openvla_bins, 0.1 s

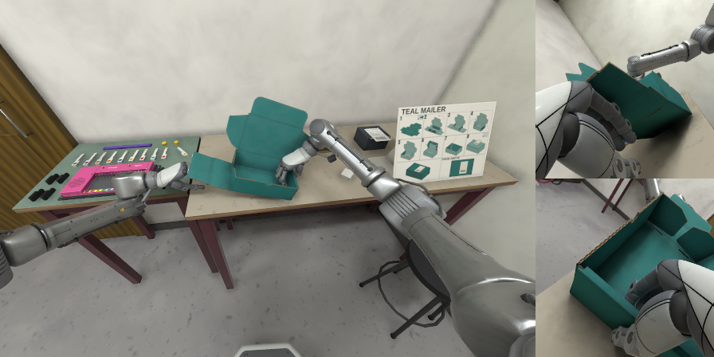R 83 15 777, -10 73 67, -96 10 -25, 4, tips 17 44 133, 26 65 133, 7 63 133, -11 60 130. L -235 19 707, 71 31 62, -62 69 37, 18, tips 16 -34 135, 25 -67 135, 6 -68 135, -11 -68 131. Base. Camera 1424, 0 -73 -69

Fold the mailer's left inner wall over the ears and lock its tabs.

127 128 128 131 138 118 0 128 128 128 128 128 128 128 128 128 128 128 128 128 128 128 128 128 128 43 128 128 128 128 128 128 128 128 128 128 128 128 128 128 128
